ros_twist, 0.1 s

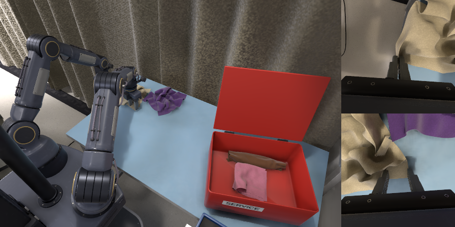R 561 83 14, 0 0 -100, -16 -99 0, 40. L 548 267 22, 0 0 -100, 15 -99 0, 2. Base. Camera -75 -577 868, 59 38 -72, 54 -84 0

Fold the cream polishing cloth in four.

right_twist: {linear: {x: 0.000, y: 0.000, z: 0.000}, angular: {x: 0.00, y: 0.00, z: 0.00}}
right_gripper: {position: 0.037}
left_twist: {linear: {x: 0.000, y: 0.000, z: 0.000}, angular: {x: 0.00, y: 0.00, z: 0.00}}
left_gripper: {position: 0.000}
cmd_vel: {linear: {x: 0.000, y: 0.000}, angular: {z: 0.00}}
